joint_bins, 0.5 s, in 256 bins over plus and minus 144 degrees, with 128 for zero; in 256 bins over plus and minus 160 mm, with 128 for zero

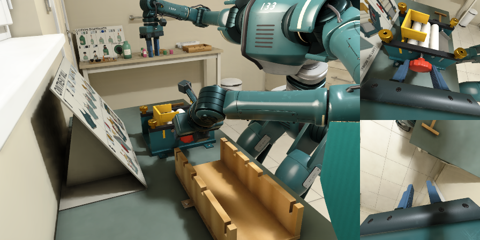R joints 107 88 -92 110 -83 104 75, 356 -443 200, -1 1 -100, 79 61 0, 34. L joints 51 63 -66 110 -68 53 -61, 406 140 67, 1 -77 -64, -100 -1 0, 53. Torso joints 300. Base. Camera 614 769 384, -26 -88 -38, -95 31 -6

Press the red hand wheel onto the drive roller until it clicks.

128 128 128 128 128 128 128 78 128 127 128 128 127 128 129 99 128 128 128 128
